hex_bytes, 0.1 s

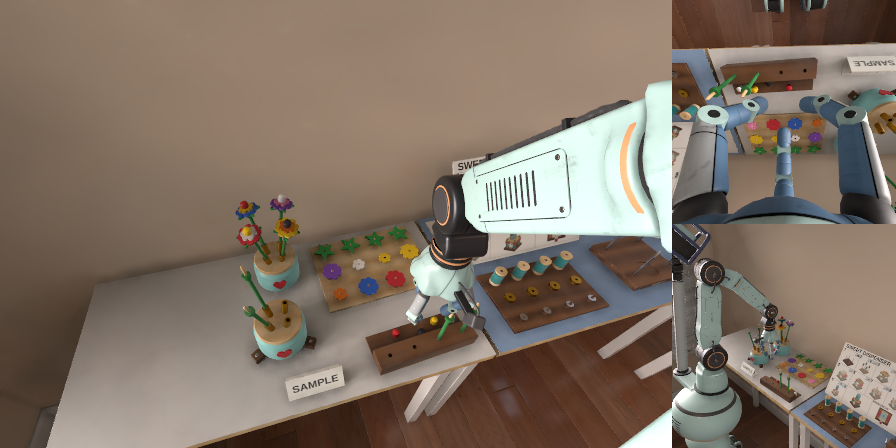R 166 509 293, 1 100 2, -96 0 28, 42, tips 0 -29 146, 25 14 146, -25 14 146. Base. Head -16 46. Camera 1533, 0 72 70, 100 0 0

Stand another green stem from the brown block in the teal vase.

77C7298647F981C7FEB4A800800800800800800800800800800800800800800
